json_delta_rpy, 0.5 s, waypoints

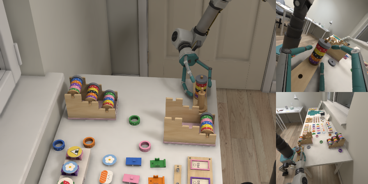R 300 -345 67, -1 98 -17, 100 0 0, 80, tips 0 -47 199, 40 23 199, -40 24 200. Base. Camera 712 891 1115, -10 -76 -64, -99 15 -2

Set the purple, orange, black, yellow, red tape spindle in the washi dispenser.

{"arm": {"position": {"x": 1.2, "y": -1.2, "z": -7.0}, "rotation": {"roll": -0.2, "pitch": 0.4, "yaw": 0.0}, "grip": 0.23, "thumb": {"thumb_x": 0.0, "thumb_y": 10.0, "thumb_z": 0.2}, "index": {"index_x": -21.0, "index_y": -11.9, "index_z": 0.6}, "middle": {"middle_x": 20.0, "middle_y": -11.9, "middle_z": -0.3}}, "base": {"forward": -0.1, "left": 0.0, "turn_left": 0.0}}
